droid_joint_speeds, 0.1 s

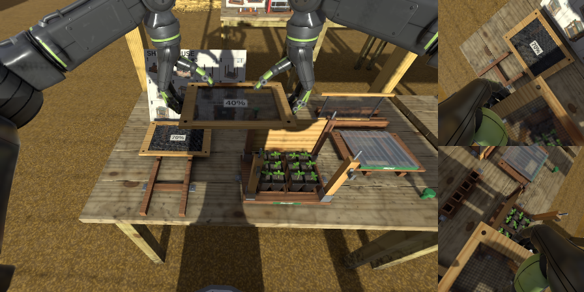R joints 112 25 -100 72 108 -98 138, 546 -116 314, 0 56 -83, -4 -83 -56, 78, tips 15 0 124, 21 93 125, 4 93 126, -12 94 122, -28 95 107. L joints 99 25 -78 74 99 -103 146, 542 79 318, 2 -69 -73, 8 -72 69, 78, tips 15 0 124, 21 -93 125, 4 -93 126, -13 -94 122, -27 -94 108. Torso joints 461. Base. Head 2 48. Camera 104 3 608, 67 3 -74, 4 -100 0

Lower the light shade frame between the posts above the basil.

[0.00, 0.41, 0.02, 0.16, -0.08, -0.09, -0.25, 0.19, 0.000, 0.000, 0.000, 0.000, 0.000, 0.000, 0.000, 0.000, 0.000, 0.000, 0.000, 0.000, 0.000, 0.000, 0.000, 0.00, -0.39, 0.02, -0.15, -0.04, 0.04, 0.23, 0.19, 0.000, 0.000, 0.000, 0.000, 0.000, 0.000, 0.000, 0.000, 0.000, 0.000, 0.000, 0.000, 0.002, 0.011, 0.000, 0.001, 0.000, 0.000, 0.00, 0.00, 0.00]
